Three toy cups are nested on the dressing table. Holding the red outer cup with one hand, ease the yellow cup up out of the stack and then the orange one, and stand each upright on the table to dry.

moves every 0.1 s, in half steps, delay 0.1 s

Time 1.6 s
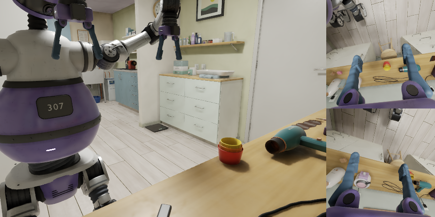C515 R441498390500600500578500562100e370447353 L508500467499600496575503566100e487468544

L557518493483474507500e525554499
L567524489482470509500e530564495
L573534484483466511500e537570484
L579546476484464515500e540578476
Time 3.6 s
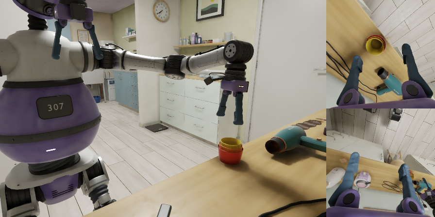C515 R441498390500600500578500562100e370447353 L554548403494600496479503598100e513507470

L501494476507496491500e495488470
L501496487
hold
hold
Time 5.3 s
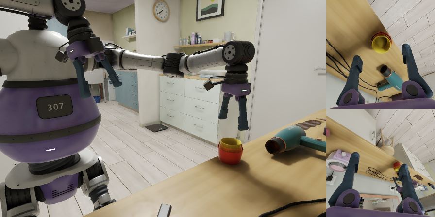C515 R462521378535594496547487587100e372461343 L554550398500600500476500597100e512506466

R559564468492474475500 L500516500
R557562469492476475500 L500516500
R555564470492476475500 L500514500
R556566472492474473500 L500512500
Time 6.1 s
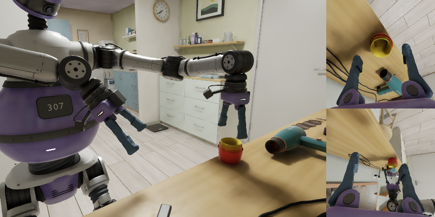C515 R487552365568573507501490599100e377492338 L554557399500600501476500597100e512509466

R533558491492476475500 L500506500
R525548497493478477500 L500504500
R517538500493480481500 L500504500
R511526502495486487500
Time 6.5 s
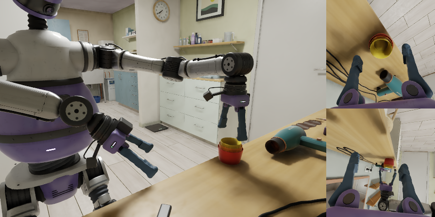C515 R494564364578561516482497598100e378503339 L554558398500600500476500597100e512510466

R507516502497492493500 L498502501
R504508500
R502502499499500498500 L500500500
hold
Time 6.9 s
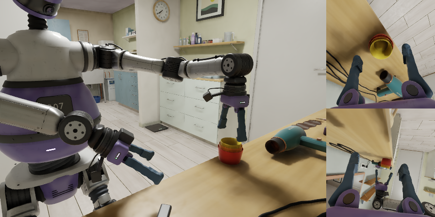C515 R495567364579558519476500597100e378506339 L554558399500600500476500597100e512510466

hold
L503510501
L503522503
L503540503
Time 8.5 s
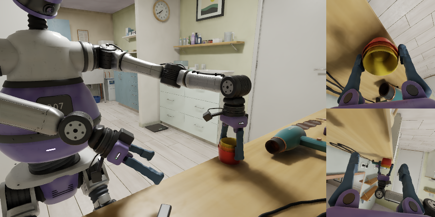C515 R495567364580557519477500597100e378505339 L555574399501600500476500597082e510517465

hold
L500500500500500500492
hold
hold
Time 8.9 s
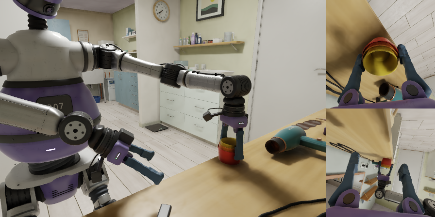C515 R495567364580557519477500597100e378505339 L555574399501600500476500597081e510517465

R501502502500502500500e505492502 L494492496500502500500
R503502503502506499500e510490505 L487486488500506500500
R505504507501508502500e506502504 L471486475500510500500e500492494
R507504508501512502500e500518504 L452490461500514500500
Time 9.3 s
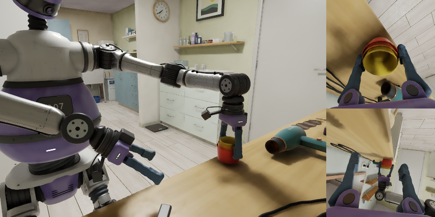C515 R495567365580557517480500598100e379504339 L553572397501600500479500598081e510516465

R510504509500514500500e500534506 L439494449500514500500
R513506510499516498500e499542509 L431498443501514502500
R516506513500516500500e503544514 L425500441501514502500
R517506515500514500500e509540518 L425498439498514501500
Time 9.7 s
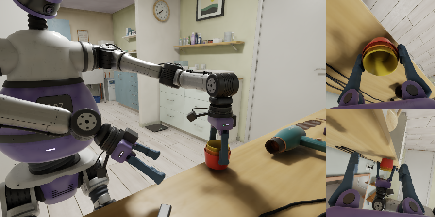C515 R498569367581558507492500600100e380513342 L537572384500600501491499600081e508517459

R514506514500514500500 L427498440498514501500
R510504509500514500500 L433500445500514500500
R509504507499512498500 L446506455500512500500
R509504505499512498500 L459510467500510500500
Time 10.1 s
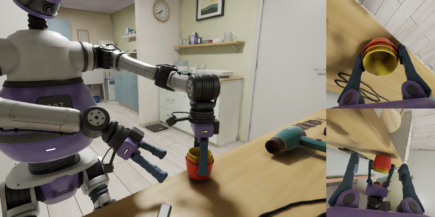C515 R501570370582558500500500600100e382518345 L524572374500600500500500600081e504518452

R506502504500508500500 L475512480500508500500
R503500503500504500500 L485512489
R501500502 L494508496498502501500
hold
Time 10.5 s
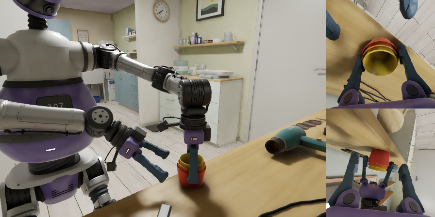C515 R502570370582557495506500600100e383521347 L518574370500600500505500600081e502519448

hold
hold
L500500500500500500511
hold
hold
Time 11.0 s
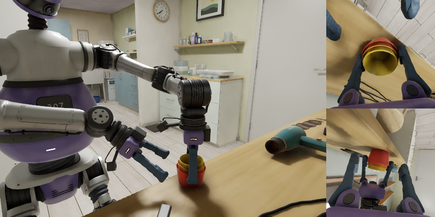C515 R502570371582557496506500600100e383521347 L518574370500600500506500600092e502519448

hold
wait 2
L500492500
R502502499 L500482500
R510506498 L500470500
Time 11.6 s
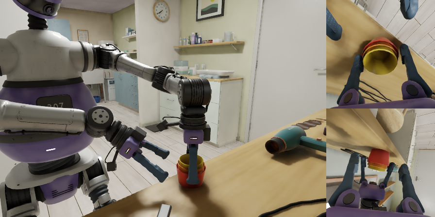C515 R502570370582557495506500600100e383521347 L518572370500600500506500600092e502519448

R522510500 L500466500
R540518499 L500472500
R555526498 L500484500
R555524498 L501494502
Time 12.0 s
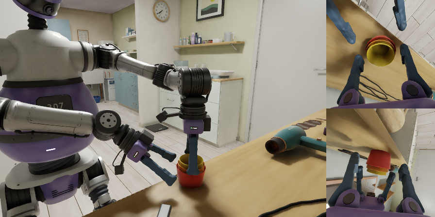C515 R510574370582557496505500600100e390521354 L518567369500600499506501600092e503517448

R547516499
R533508498 L500498500
R521504498
R510502498
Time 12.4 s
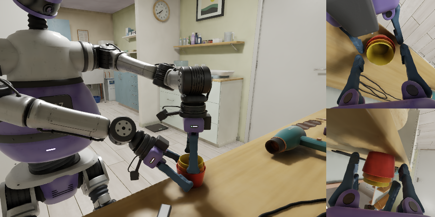C515 R518576370582557496506500600100e396520362 L518566370500600500506500600092e503516448

hold
hold
R500500500500500500471 L500502500500500500466
hold
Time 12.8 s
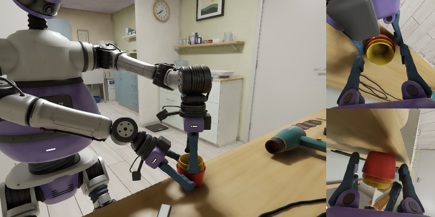C515 R518577370582557496506500600100e397520363 L518566370500600500506500600092e503516448

L500500500
hold
hold
hold
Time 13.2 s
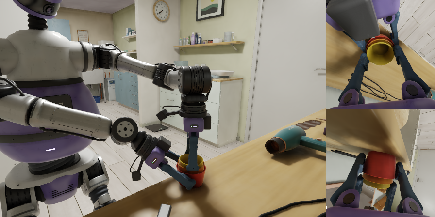C515 R518577370582557496506500600075e397520363 L518566370500600500506500600064e503516448

R500500500500500500496 L500502500502500499494
hold
L500502500500500500500
hold
hold
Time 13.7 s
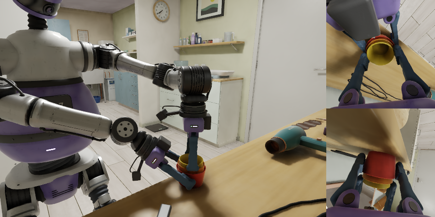C515 R518577370582557496506500600075e397520363 L518566370500600500506500600064e503516448

L500496500
L500490500
L500480500
L500472500
L500460500e506478498
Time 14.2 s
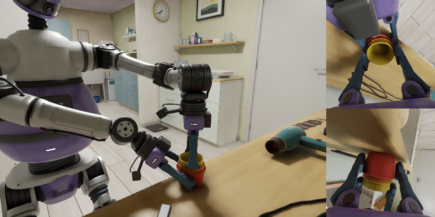C515 R518577370582557496506500600075e397520363 L518563370500600500506500600064e503515448

L500452500e506472500
L500458500
L500474500
L499488498
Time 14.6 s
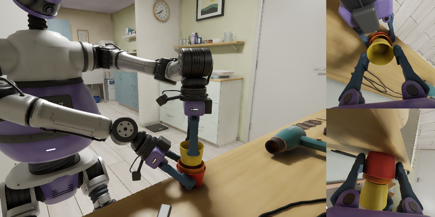C515 R518577370582557496506500600075e397520363 L518555370500600500506500600064e504511448

L499496498
hold
hold
L509500507
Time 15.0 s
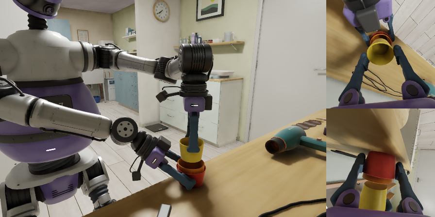C515 R518577370582557496506500600075e397520363 L518553369500600500506500600064e504510448

L521500515
L539500528
L553502537
L568500547
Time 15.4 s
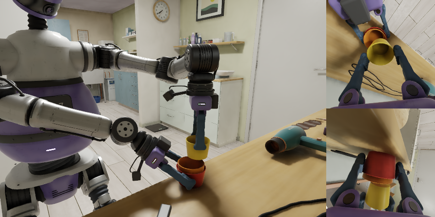C515 R518577369582557496506500600075e397520363 L525553374500600500506500600064e505510450

L577500554
L580500557
L580500557
L580498557e511486528
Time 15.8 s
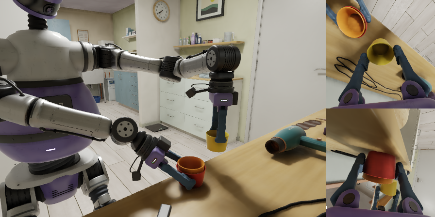C515 R518577369582557496506500600075e397520363 L544553387500600500506500600064e509509459

L578502557e511484522
L575518554e506490515
L568536547e501500504
L545554532e497516499
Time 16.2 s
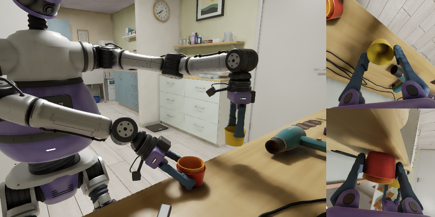C515 R518577369582557496506500600075e397520363 L560557399500600500505500600064e511507462

L521564515
L509556505
L503542501
L500526500
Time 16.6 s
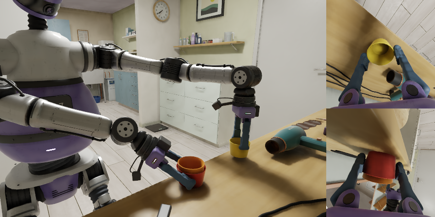C515 R518577370582557496506500600075e397520363 L563569401500600500506500600064e510511461

L499516498
L499506498
hold
L500500500
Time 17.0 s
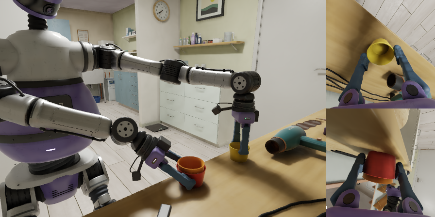C515 R518577370582557496506500600075e397520363 L563571401500600500506500600064e509512460

hold
L500500500500500500511
hold
hold
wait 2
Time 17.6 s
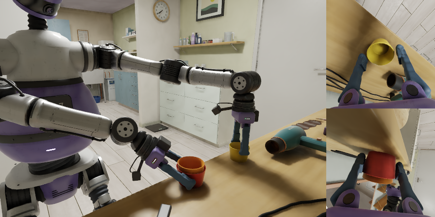C515 R518577370582557496506500600075e397520363 L563571401500600500506500600075e509512460

hold
L500488500500500500519
L499474498
L494454496
L486442491
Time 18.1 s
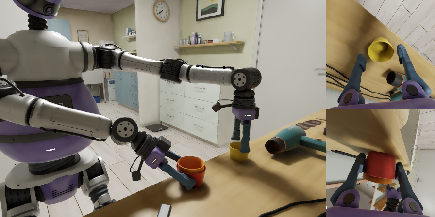C515 R518577370582557496506500600075e397520363 L563566400500600500506500600094e510510461

L461452472
L435470455
L421488445e497504493
L420496443e493506483
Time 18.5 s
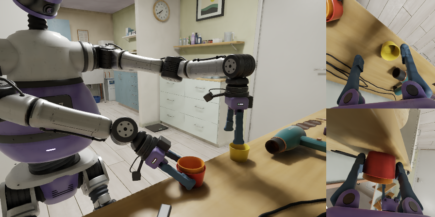C515 R518577370582557496506500600075e397520363 L553558393501600500506500600094e510509462

L419500441e491506476
L417500442
L417500442
L420504443
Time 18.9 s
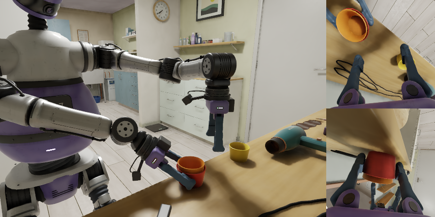C515 R518577370582557496506500600075e397520363 L532558379501600500505500600094e508511455

L426512447
L435524455
L461536472
L485544489
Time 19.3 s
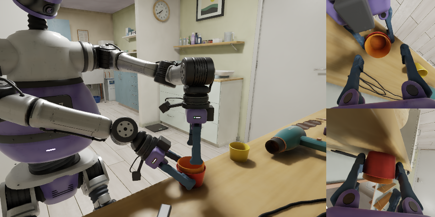C515 R518577370582557496506500600075e397520363 L519562370501600500506500600094e504514449

L497538499
L500524500
L500510500
hold
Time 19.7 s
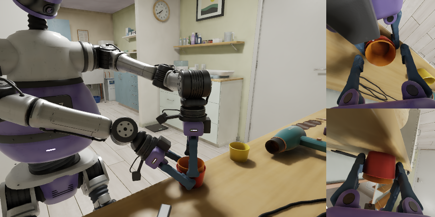C515 R518577369582557496506500600075e397520363 L518569370500600500506500600094e502518448

hold
L502500499500500500474
hold
L500500500
hold
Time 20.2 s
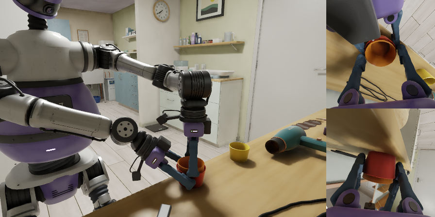C515 R518577369582557496506500600075e397520363 L519569369500600500506500600072e502518448

hold
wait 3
L500494500
L500486500
L500478500
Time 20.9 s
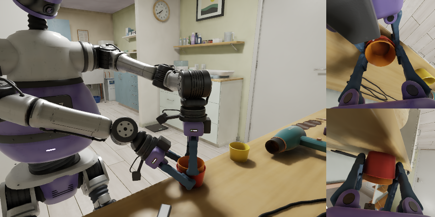C515 R518577369582557496506500600075e397520363 L518568369500600500506500600071e502517448

L500472500e506480498
L500458500
L500446500
L500454500
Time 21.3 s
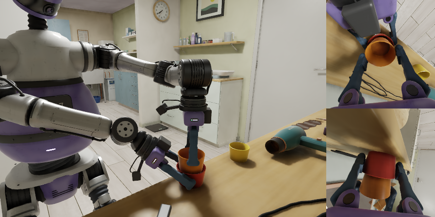C515 R518577369582557496506500600075e397520363 L518559370501600500506500600071e504512448

L500470500
L500486500
hold
hold
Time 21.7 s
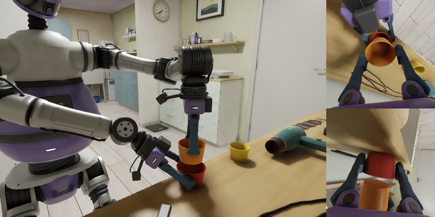C515 R518577370582557496506500600075e397520363 L518555370500600500506500600071e504511448

hold
L512502504
L527502509
L552500516
L572500524
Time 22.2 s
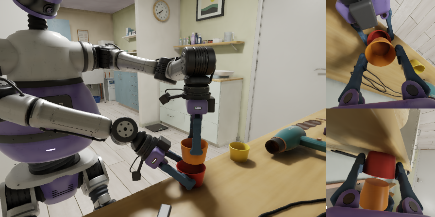C515 R518577370582557496506500600075e397520363 L521555370500600500506500600071e504510448

L587506530
L592518531
L574542525
L549564515
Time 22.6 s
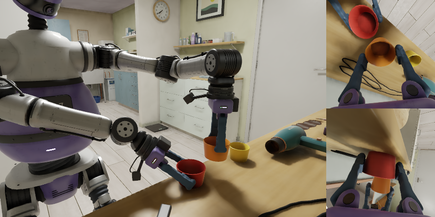C515 R518577369582557495506500600075e397520363 L541558377500600500505500600071e504509448

L524564506
L507550502
L500532500
L500520500
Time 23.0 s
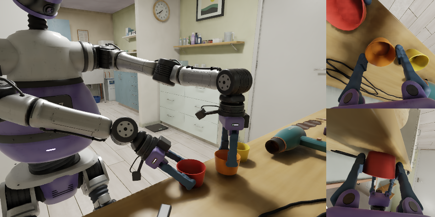C515 R518577369582557496506500600075e397520363 L546570379500600500506500600071e502513446

hold
hold
L500502500
hold
R500500500500500500510 L500502500500500500510
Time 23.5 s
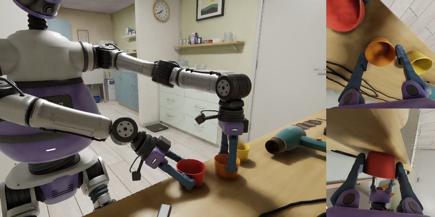C515 R518577370582557496506500600075e397520363 L546572378501600500506500600071e502513446

hold
hold
hold
R498500501500500500515 L500498500500500500519
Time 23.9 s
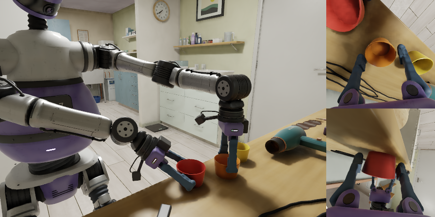C515 R518577370582557496506500600085e397520363 L546572378500600500506500600081e502513446

R492496501 L500490500
R481490501 L500480500
R464478501 L500462500
R449466503 L499446498e507472508
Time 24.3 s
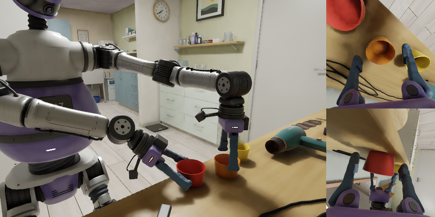C515 R515575370582557495506500600100e395520360 L546569378500600500506500600100e502513446

R441452502 L500432500e509464507
R437442503 L500426500
R446446504 L500434500
R460454503 L500446500
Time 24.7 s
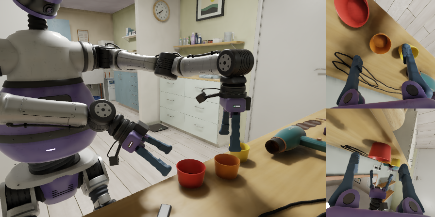C515 R501563370582557495506500600100e382516345 L546552378501600500506500600100e504504447

R475470503 L500466500
R486480501 L500480500
L500490500
R497498499
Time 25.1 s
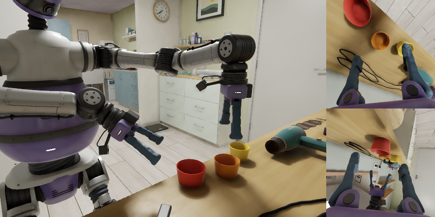C515 R497558371582557495506500600100e379513342 L546547378501600500506500600100e505502446

R500500500
hold
hold
hold
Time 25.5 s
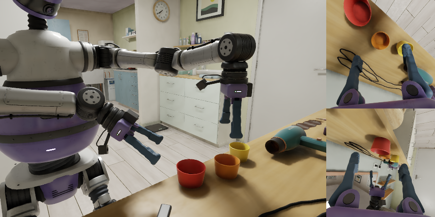C515 R497558371582557496506500600100e379513342 L546547378501600500506500600100e505502446

hold
hold
hold
hold
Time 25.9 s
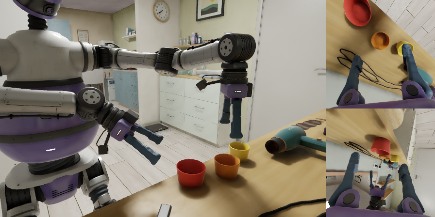C515 R497558371582557496506500600100e379513342 L546547378501600500506500600100e504502446

done
